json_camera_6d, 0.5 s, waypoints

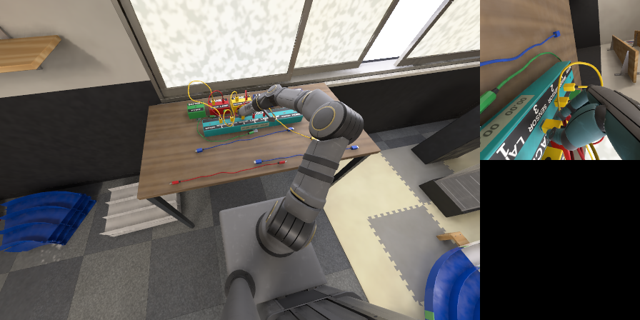R 15 -218 795, -13 1 99, -98 17 -13, 3, tips 11 28 104, 13 50 106, 5 37 53. Base. Camera 625, 0 -53 -85
{"arm": {"position": [0.015, -0.218, 0.795], "rotation": [0.169, 0.986, 0.011, -0.977, 0.169, -0.132], "gripper": 0.003, "thumb": [0.011, 0.028, 0.104], "index": [0.013, 0.050, 0.106], "middle": [0.005, 0.037, 0.053]}, "base": [0.000, 0.000, 0.000]}

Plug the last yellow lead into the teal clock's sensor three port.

{"arm": {"position": [0.019, -0.208, 0.811], "rotation": [0.174, 0.985, 0.002, -0.977, 0.173, -0.126], "gripper": 0.000, "thumb": [0.018, 0.063, 0.085], "index": [0.021, 0.013, 0.082], "middle": [0.005, 0.037, 0.054]}, "base": [0.000, 0.000, 0.000]}
